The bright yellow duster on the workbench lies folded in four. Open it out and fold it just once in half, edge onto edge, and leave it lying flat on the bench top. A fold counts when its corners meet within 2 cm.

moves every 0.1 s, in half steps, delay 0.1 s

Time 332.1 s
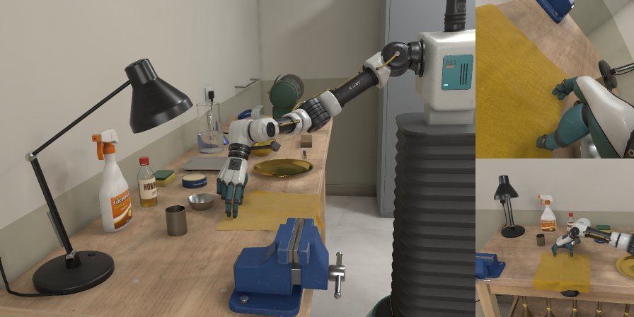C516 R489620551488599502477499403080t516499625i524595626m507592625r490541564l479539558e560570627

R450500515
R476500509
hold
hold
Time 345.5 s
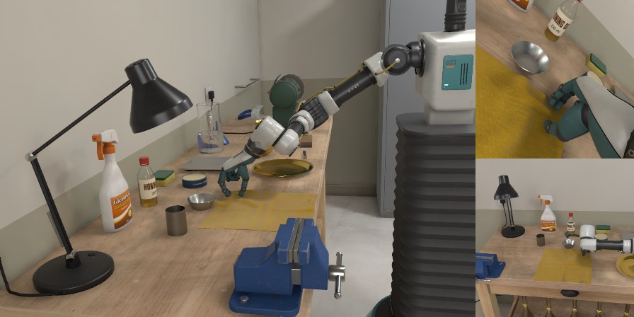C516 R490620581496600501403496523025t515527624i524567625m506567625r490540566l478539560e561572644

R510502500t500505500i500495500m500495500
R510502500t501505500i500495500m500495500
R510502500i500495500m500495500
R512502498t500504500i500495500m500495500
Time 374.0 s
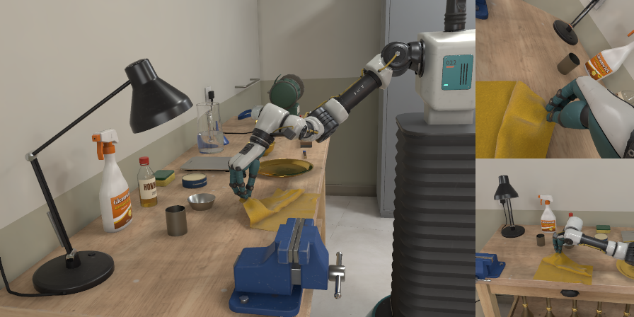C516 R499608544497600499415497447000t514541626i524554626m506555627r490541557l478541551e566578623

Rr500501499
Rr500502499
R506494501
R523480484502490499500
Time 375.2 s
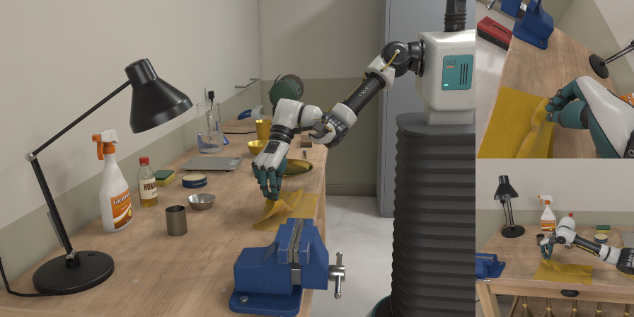C516 R519605526500600500443500418000t514541626i524555626m506556627r490543556l478542550e571581613

R544538465497476500500
R537540473497482500500
R532540479497488500500
R521526488499492498500t503528489
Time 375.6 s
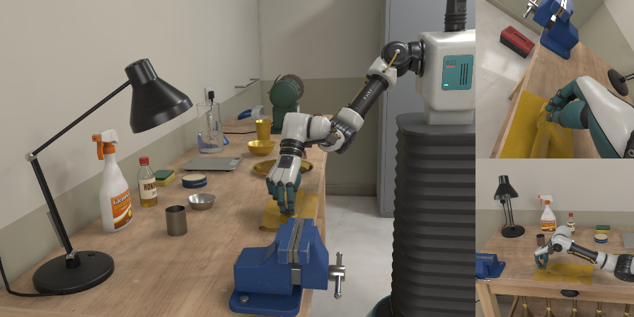C516 R527613519500600499456499410000t514541626i524555626m506556627r490543556l478542550e577585608

hold
hold
R501496502
hold
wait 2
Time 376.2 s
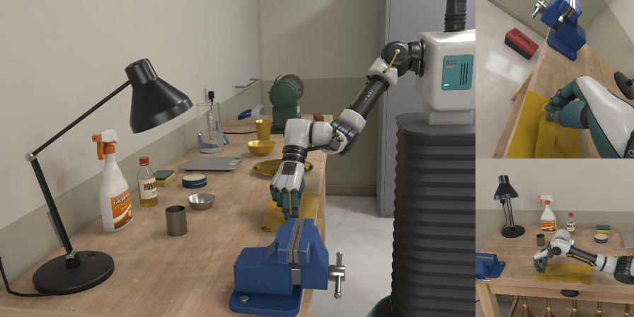C516 R529616518501600499458499409000t514541626i524555626m506556627r490543556l478542550e579587607

hold
R500492503
R485480510500504500500
R468464518501506502500
R455458526501508502500
R453462531501506502500
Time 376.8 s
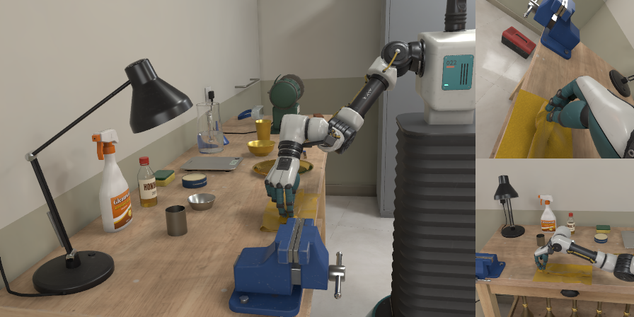C516 R525612520500600499456500410000t514541626i524555626m506556627r490543556l478542550e577585608

R450472533503506503500
R451476532504504505500
R469484522503504503500
hold
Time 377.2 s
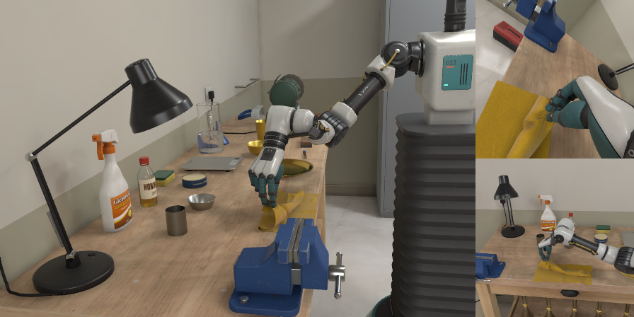C516 R514607526498600501453500412000t514541626i524555626m506556627r490543556l478542550e571580610

hold
hold
hold
R520508489499498498500
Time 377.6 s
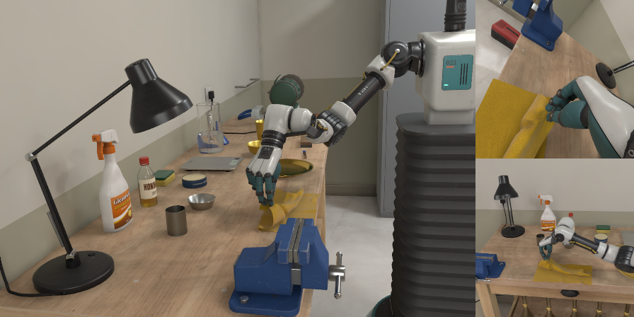C516 R514607526498600501452500412000t514541626i524555626m506556627r490543556l478542550e570579611

R536520478497494497500
R544528475497492497500
R541528477499492498500
R533528481499492498500
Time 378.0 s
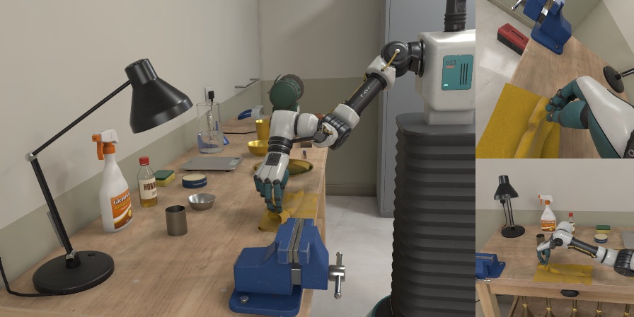C516 R520612523500600500455500410000t514541626i524555626m506556627r490543556l478542550e573582609

R530526483499492498500
R519514492
hold
R501496502
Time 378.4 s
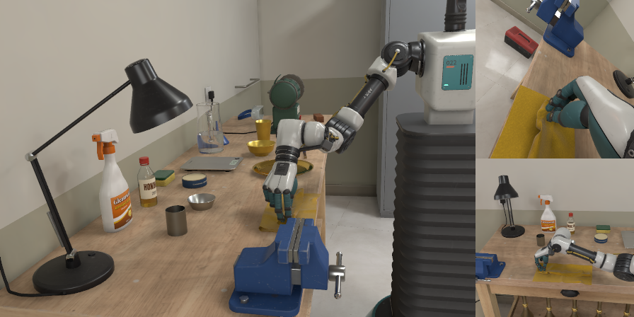C516 R525616520501600500459500409000t514541626i524555626m506556627r490543556l478542550e577585608

R501496502
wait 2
Rt503525491i498489496m500488493r500500501l500500501
R503494500t502508496i499499498m500498496r500499502l501499503
Rt501490499i500510499m500509498r500499505l501497507
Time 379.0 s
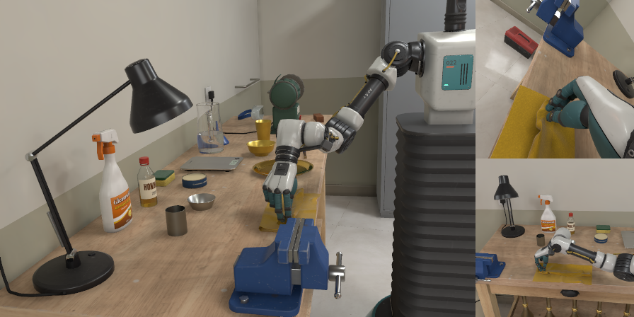C516 R525616520501600500459500409000t515541626i524555626m507556627r490543556l478542551e577585608

Rt500483498i500514499m500513498r500498505l501497506
Rt501480499i500514500m500514500l500499505
Rt500489499i500507500m500507500r500500502l500500503
Rt500496500r500500502
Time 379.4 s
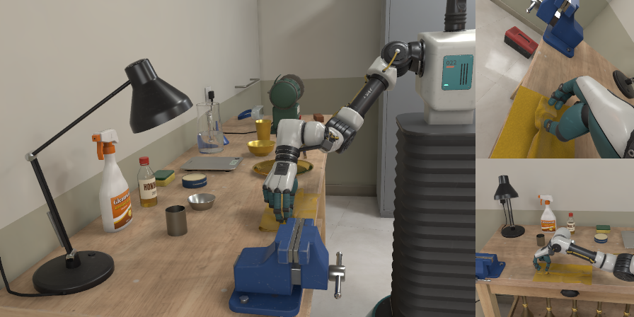C516 R525616520501600500459500409029t515525624i524569625m506570625r490541562l478539558e577585607

Rm500499500r500500502
Rr500500502
Rt500501500r500500502
hold
Rr500499501
Rr500499501
R503492503
R503480503
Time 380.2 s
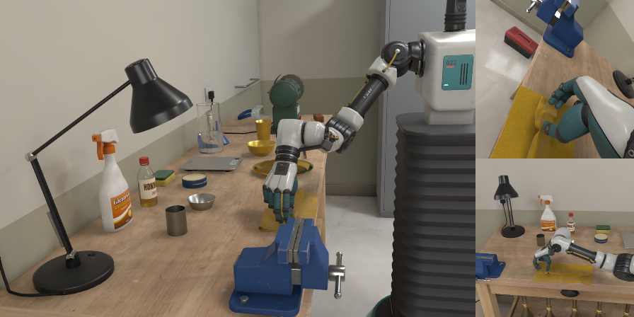C516 R525616520501600500459500409030t515524624i524570625m506569625r490540566l478539559e577585607

R502464506
R500448510
R500444516501498502500
R502460512
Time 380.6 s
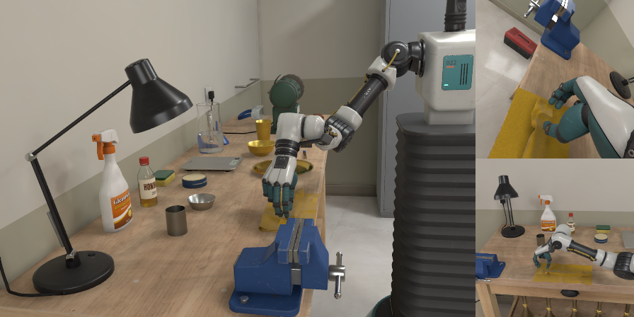C516 R524611521501600500459500409030t515524624i524570625m506569625r490540566l478539559e575583608

R502480506
hold
hold
hold
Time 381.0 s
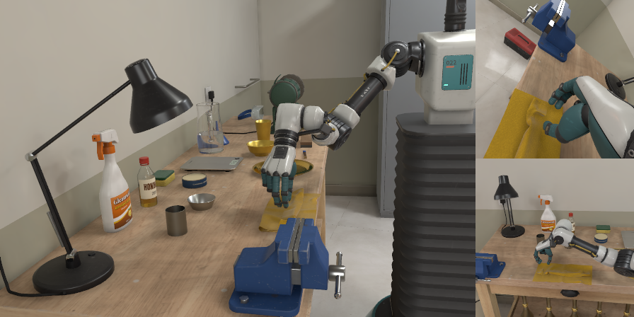C516 R524606522500600500460500408030t515524624i524570625m506569625r490540566l478539559e573582609

R494502543500492500500t500487500i500513500m500513500
R487508583498486501500t500475500i500524500m500525500
R481510608501482502500t500474500i500525500m500525500
R486514607503480500500m500516500
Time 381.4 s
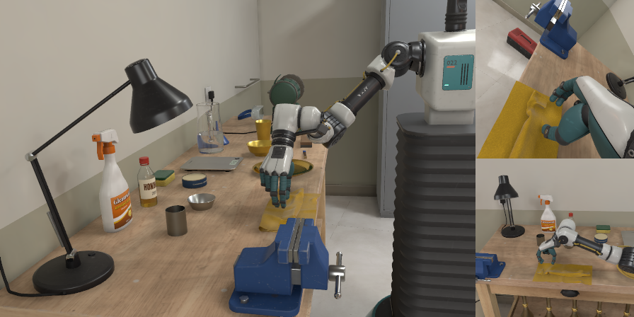C516 R523607529500600500464500407053t515513625i524582626m506581625r490540566l478539559e568580619

R489528588502482499500
R493542565499486498500
R498534535
hold
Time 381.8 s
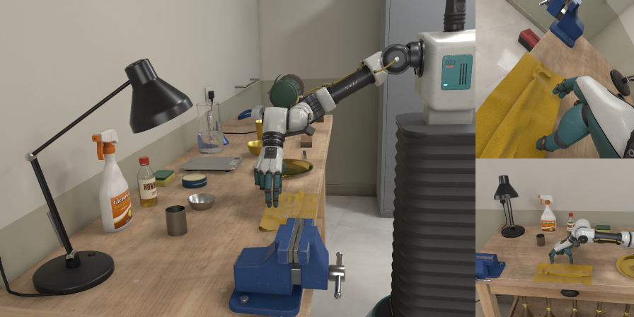C516 R519613546500600501475501403086t515496624i524597625m506597625r490540566l478539559e558567643

hold
hold
hold
hold
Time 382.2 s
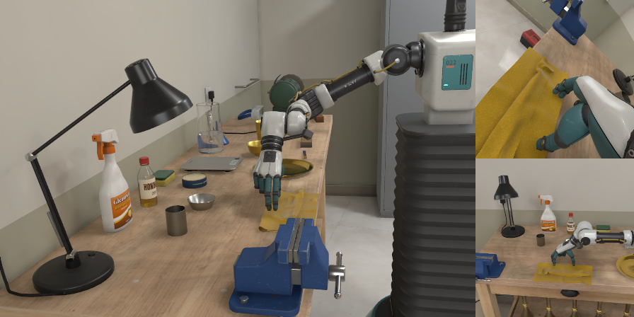C516 R519615548500600500476500403086t515496624i524597625m506597625r490540566l478539559e557565645

hold
R501498502
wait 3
R501508502498500501500
R503518500
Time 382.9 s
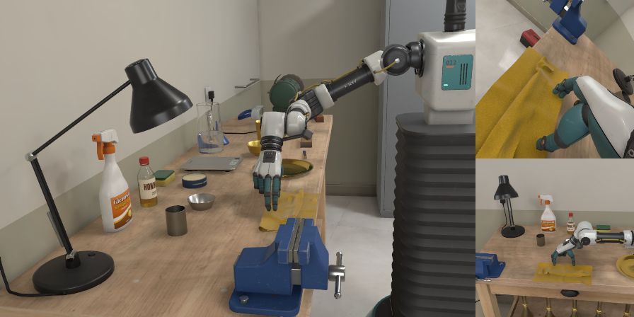C516 R519616548500600500476500403086t515496624i524597625m506597625r490540566l478539559e557565645

R507524499497500500500
R515520496
R535512492
R557502488500498500500
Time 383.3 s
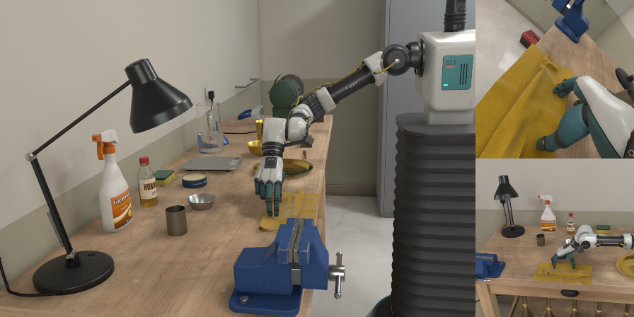C516 R520620548500600499476499403086t515496624i524597625m506597625r490540566l478539559e559568645

R571500483
R573500482
R575500481
R569500483
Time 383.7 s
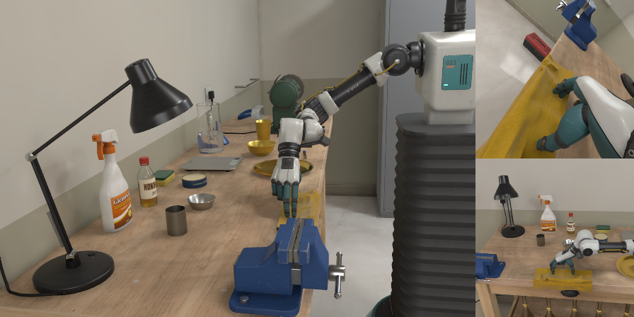C516 R533620545500600499477499403086t514496624i524597625m506597625r490540566l478539559e562573646

R547500488500500500500
R522500495
Rt501501501
hold
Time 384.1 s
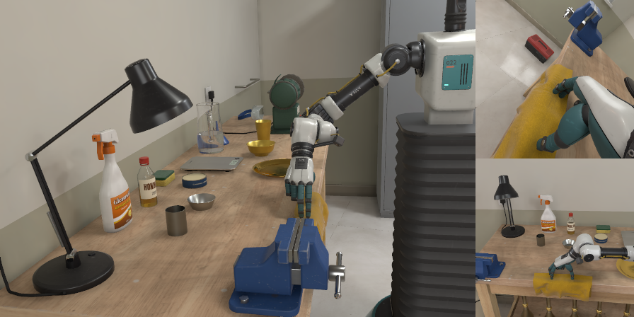C516 R540620543499600499477498403086t514496624i524597625m506598625r490540566l478539559e566578645

hold
Rt502501500
hold
Rt502500500
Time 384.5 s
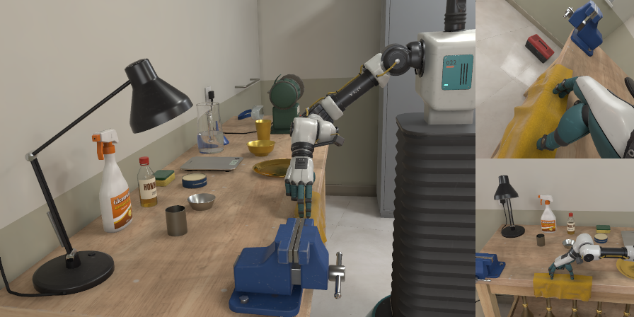C516 R540620543500600499477499403086t514496625i524597625m506598625r490540566l478539559e566578645

hold
hold
hold
hold
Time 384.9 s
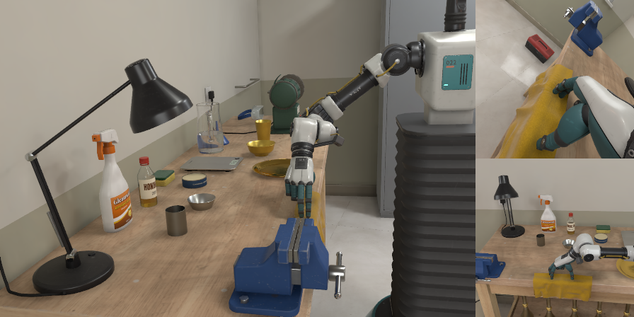C516 R540620543500600499477499403086t515496625i524597625m506598625r490540566l478539559e566578645

hold
hold
R498500501
R494500502
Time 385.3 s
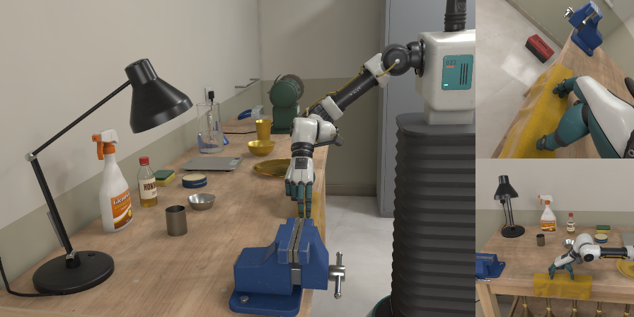C516 R540620543500600499477499403086t515496625i524597625m506598625r490540566l478539559e566578645

R475500507t502500499
R456500512m500499500
R441500517t499501499
R437500517t498501500
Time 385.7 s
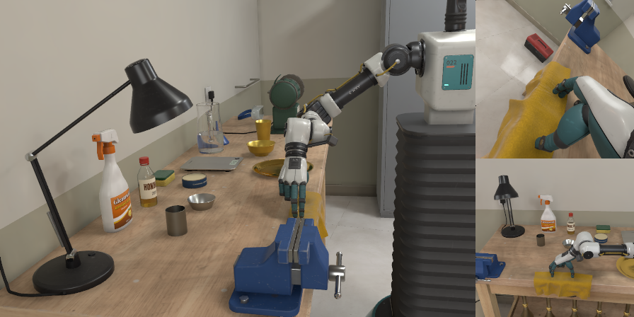C516 R534620544500600499477499403086t518496624i524597625m507597625r490540566l478539559e564575645

R437500517
R437500517t497500500
R436500516
R434500517t497501500
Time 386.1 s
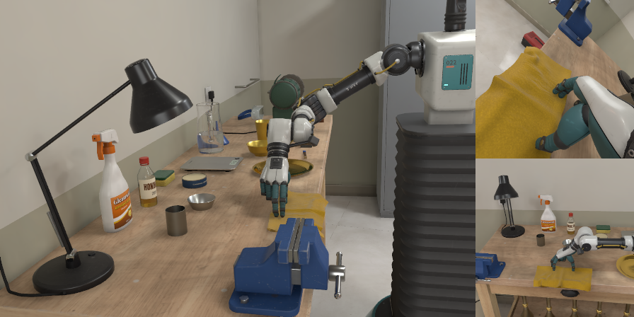C516 R522620547500600499477499403086t516496624i524597625m507597625r490540566l478539559e560569645

R434500517t498501501
R437500517t498501501m499500501
R437500517
R441500517
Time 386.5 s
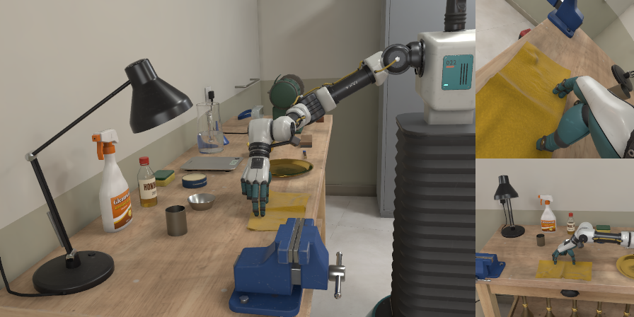C516 R509620550500600498477498403086t515496624i524597625m506597625r490540566l478539559e558568642

R463500512
hold
hold
R503502500
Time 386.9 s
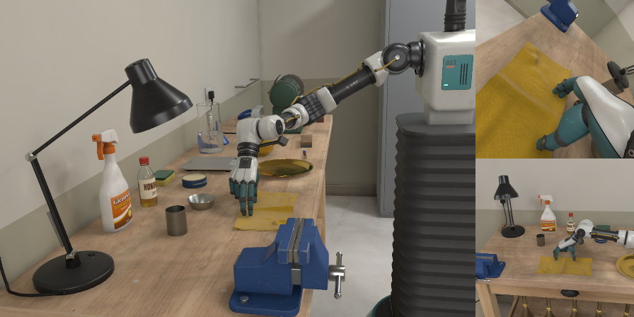C516 R502620552500600498477498403086t515496625i524597625m506597626r490540566l478539559e558567638

Rm500500499
hold
Rt499491498i500509499m500511499
Rt499489498m500512500
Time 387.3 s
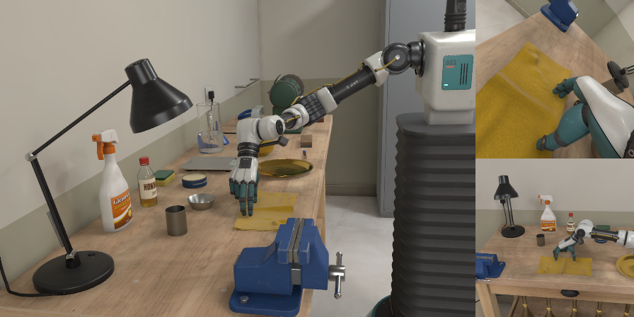C516 R502620552500600499477499403086t515496625i524598625m506598625r490540566l478539559e558568637

Rt500489497m500512500
R503500500t501492497m499509499
Rt501497499
Rt501502501
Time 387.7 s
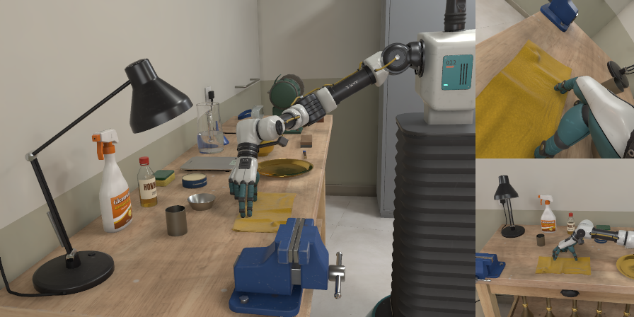C516 R502621552500600498477498403096t514484621i524606624m506611625r490540566l478539559e558568637

Rm500500501
Rt501504502m500499501
Rm501498500
Rt501503501m501497500
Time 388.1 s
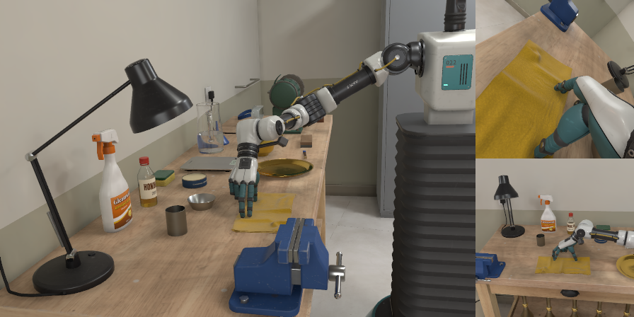C516 R502621552500600498477498403096t515486622i524606624m506611625r490540566l478539559e558568637

Rt501503501m501497500
Rm500497501
Rt500503501m500496501
hold
Rm500496501
hold
R504494502m500496501
R508462501504504502500
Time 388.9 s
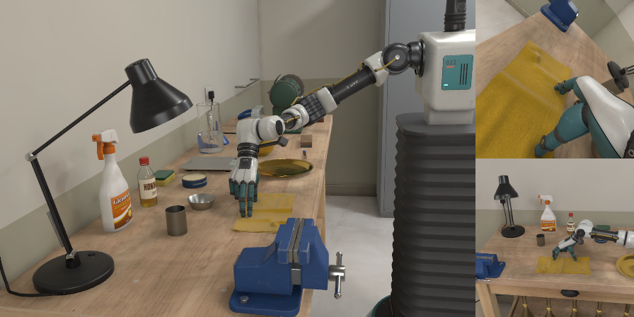C516 R502620552500600498477498403096t515488623i524606624m506607625r490540566l478539559e558568637

R516430495505510503500
R534422485505514503500t500499500m500501500
R555440476504516499500m500502499
R569456470505520496500
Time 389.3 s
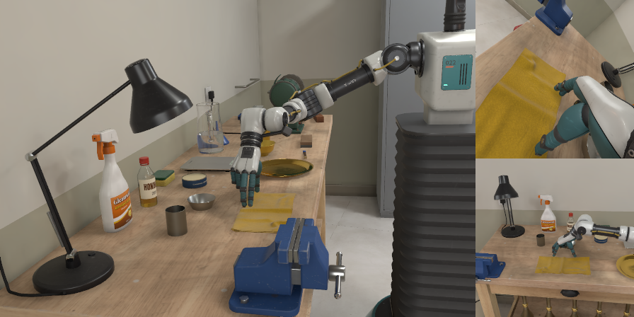C516 R504611551498600501472501404096t515490624i524606624m506604626r490540566l478539559e556563641

R572462468503522497500
R578464466502526499500t500499500
R582460465500528500500
R585458462498530501500
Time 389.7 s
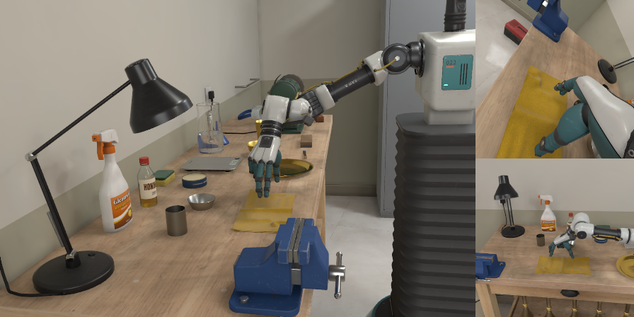C516 R518603545500600504458503409096t515488623i524606624m506606625r490540566l478539559e558566640

R585458462497530503500
R585460462496530501500
R586460464494528499500
R585460465495528497500
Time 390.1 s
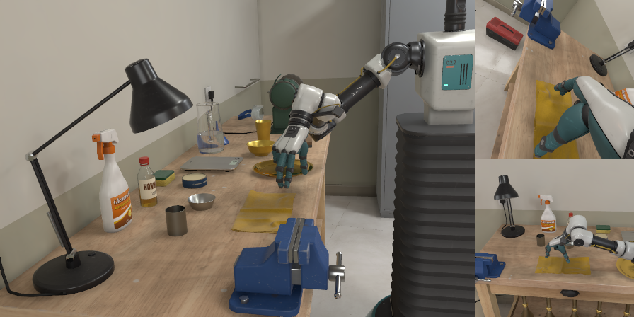C516 R535596538499600501440501420096t515488623i524606624m506606625r490540566l478539559e567581628

R584460463493526495500
R584460463494522492500
R579462467492518491500
R551472480
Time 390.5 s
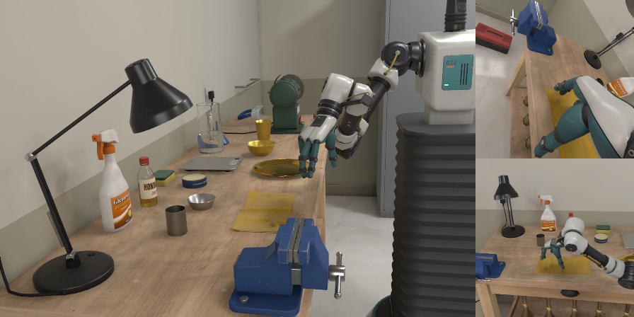C516 R551588531503600496427500432096t515488623i524606624m506606625r490540566l478539559e585592608

R522488492497504497500
hold
hold
R501496502
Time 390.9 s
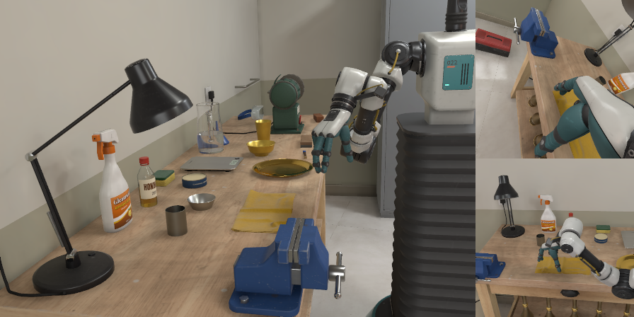C516 R558585528506600494423500436096t515488623i524606624m506606625r490540566l478539559e591593601

R492504499501492502500t500513501i500488501m500488500
R469516494505480506500
R450530492508468507500t500514501i500487500m500488500
R442534492508462507500i500489500m500488500
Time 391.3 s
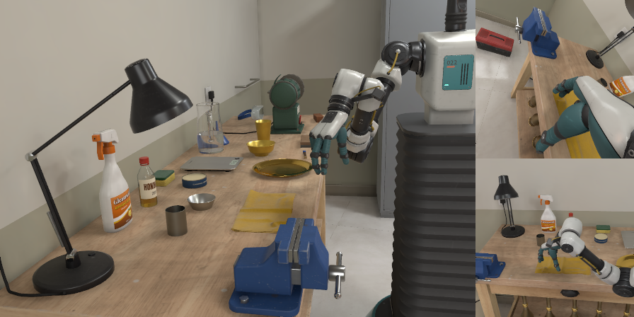C516 R555587527505600495427500431085t515496625i524596626m506597625r490540566l478539559e589592603

R441534494505460506500t500505499i500488500m500488500
R442532492502460506500t500510499i500488500m500488500
R444532491502462506500t500511500i500489500m500489500
R441534491502462506500t500511500i500495500m500495500
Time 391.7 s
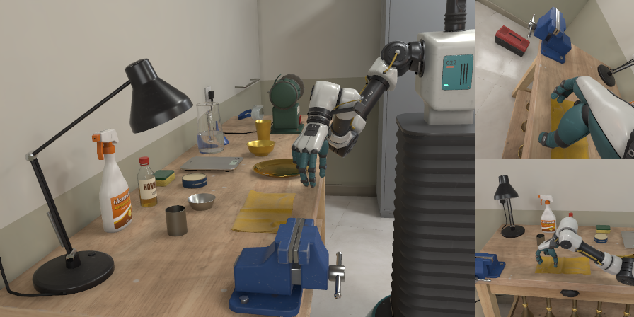C516 R543594526501600501448501415060t515507625i524582625m506583625r490540566l478539559e578587610

R441536491501464507500t500503500i500496500m500495500
R442536492501466507500t500503500m500498500
R451538493499472506500t500499500i500499500m500499500
R457538494498482504500t500508499i500496499m500497499r500500499l501500499
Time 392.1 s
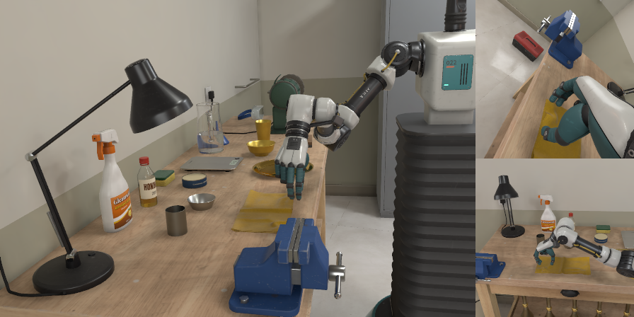C516 R531602523497600502470501405045t515516624i524575625m506575625r490540566l478539559e573583612

R465542495498490501500t500503500i501500500m500499500r500500501l501500500
R472542494497494500500t500507499i500497499m500496499r500500499
R482532497t500499500i500502500m500501500r500500501l500500501
R492516499
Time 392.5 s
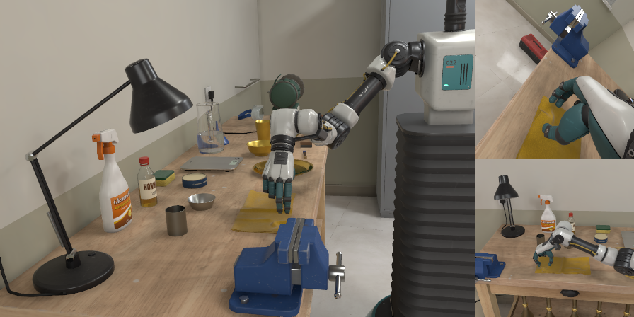C516 R523611522496600501480500402038t515520624i524573625m506573625r490540566l479539559e572581609

R498500501500500500500i500502501m500502501
hold
hold
hold
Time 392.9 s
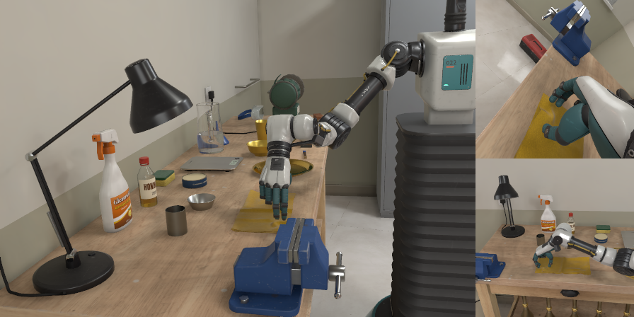C516 R521613522496600501480500402040t515519624i524575626m506575625r490540567l479539560e572581608

hold
R503496500
hold
R503494500
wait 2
R504496502
R504498502
R504506502
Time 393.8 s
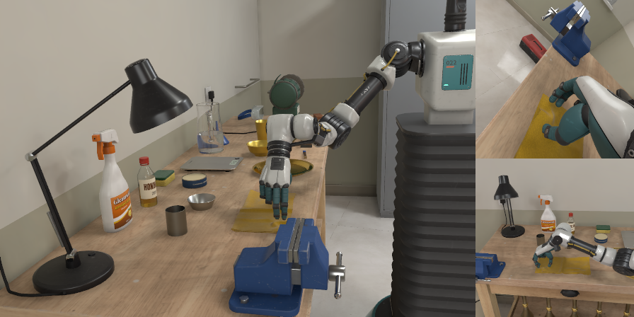C516 R522613521496600501480500402040t515519624i524575626m506575625r490540567l479539560e572581608

R504514502
R503520503
R503520503
R504522502
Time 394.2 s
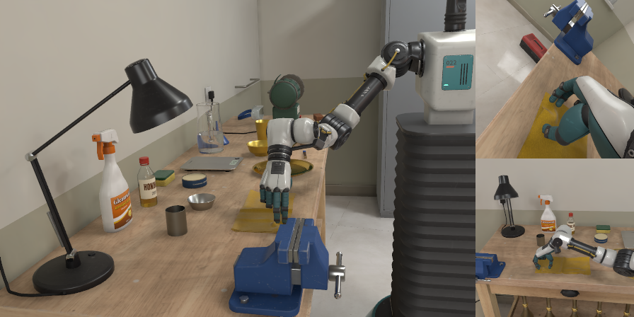C516 R522617522496600501480500402040t515519624i524575626m506575625r490540567l479539560e573582608

R504520502
R504512502
hold
hold
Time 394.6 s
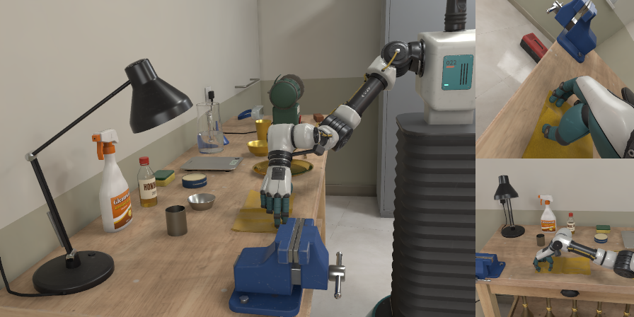C516 R522620521496600501480500402040t515519624i524574625m506574625r490540567l479539560e574583609

R500500497t500492501i500508500m500507500
R501500492t500491501i500509500
R501500492t500490500i500510500
Ri500507500
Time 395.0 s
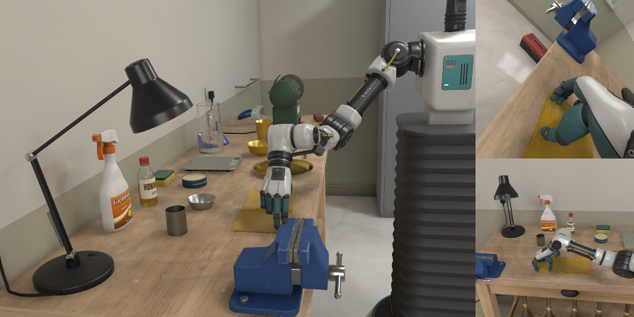C516 R522620520496600501480500402051t515514625i524580625m506580625r490540567l479539560e574582607

Rt501494500
Rt501496500
Rt501498500
R504484502t500504500i500499500m500498500r500500499
